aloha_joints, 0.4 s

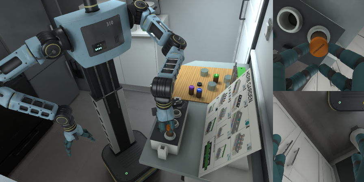R joints -10 84 -50 128 -141 53 149, 212 -320 -6, 0 0 -100, 0 100 0, 112, tips 19 -66 131, 19 66 131, -19 66 131, -19 -66 131. L joints 62 7 -70 69 -121 94 29, 510 3 137, -1 0 -100, 90 -44 -1, 24, tips 18 20 130, 19 -20 130, -19 -7 127, -19 8 127. Torso joints 904. Base. Camera 906 -324 761, -68 38 -62, 57 81 -14
[1.087, 0.118, -1.220, 1.196, -2.118, 1.638, 0.513, 0.21, 0.018, 0.020, 0.130, 0.019, -0.020, 0.130, -0.019, -0.007, 0.127, -0.019, 0.008, 0.127, -0.182, 1.460, -0.866, 2.241, -2.468, 0.917, 2.606, 1.00, 0.019, -0.066, 0.131, 0.019, 0.066, 0.131, -0.019, 0.066, 0.131, -0.019, -0.066, 0.131, 0.904, 0.000, 0.000, 0.000]

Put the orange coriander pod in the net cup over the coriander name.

[1.048, 0.107, -1.252, 1.140, -2.145, 1.563, 0.490, 0.08, 0.018, 0.012, 0.128, 0.019, -0.007, 0.126, -0.019, -0.007, 0.127, -0.019, 0.008, 0.127, -0.183, 1.460, -0.866, 2.241, -2.469, 0.917, 2.607, 1.00, 0.019, -0.066, 0.131, 0.019, 0.066, 0.131, -0.019, 0.066, 0.131, -0.019, -0.066, 0.131, 0.904, 0.000, 0.000, 0.000]
